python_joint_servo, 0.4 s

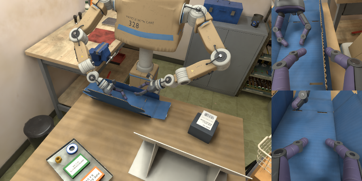R joints 53 22 -89 67 -31 21 125, 384 -7 16, -3 83 -56, 100 3 0, 36, tips 0 -26 146, 0 26 147. L joints 63 42 -107 104 -17 7 139, 307 57 64, -1 -81 -59, -100 1 0, 39, tips 0 26 145, 0 -30 147. Torso joints 651. Base. Camera 1158 335 887, -69 -24 -68, -36 93 4
right.servo_j([0.929, 0.390, -1.558, 1.173, -0.533, 0.373, 2.183])
right.gripper.move(0.036)
right.move_thumb(0.000, -0.026, 0.146)
right.move_index(0.000, 0.026, 0.147)
left.servo_j([1.107, 0.735, -1.864, 1.815, -0.290, 0.123, 2.419])
left.gripper.move(0.039)
left.move_thumb(0.000, 0.026, 0.145)
left.move_index(0.000, -0.030, 0.147)
torso.move(0.651)
base.move(0.000, 0.000, 0.000)

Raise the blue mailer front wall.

right.servo_j([0.923, 0.379, -1.568, 1.151, -0.532, 0.370, 2.174])
right.gripper.move(0.035)
right.move_thumb(0.000, -0.025, 0.146)
right.move_index(0.000, 0.027, 0.147)
left.servo_j([1.088, 0.762, -1.902, 1.892, -0.250, 0.064, 2.400])
left.gripper.move(0.041)
left.move_thumb(0.000, 0.027, 0.146)
left.move_index(0.000, -0.030, 0.146)
